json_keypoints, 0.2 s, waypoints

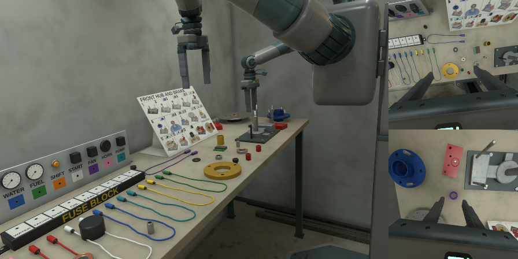R 545 -384 106, -1 -1 -100, 11 99 -1, 56. L 495 217 319, 0 -1 -100, 0 -100 1, 128. Base. Camera -67 1048 394, 57 -79 -24, -82 -56 -9
{"right": {"points": [546.5, -382.8, 225.7, 541.1, -421.5, 106.0, 549.3, -345.8, 105.4]}, "left": {"points": [494.8, 217.6, 439.3, 495.1, 142.8, 319.7, 495.1, 290.8, 318.8]}, "base": [0.0, 0.0, 0.000]}

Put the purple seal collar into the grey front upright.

{"right": {"points": [549.9, -382.9, 177.6, 545.5, -421.5, 57.8, 553.8, -345.7, 57.4]}, "left": {"points": [487.9, 273.8, 438.6, 487.9, 200.1, 318.4, 487.7, 348.1, 318.8]}, "base": [-0.2, -0.2, 0.000]}
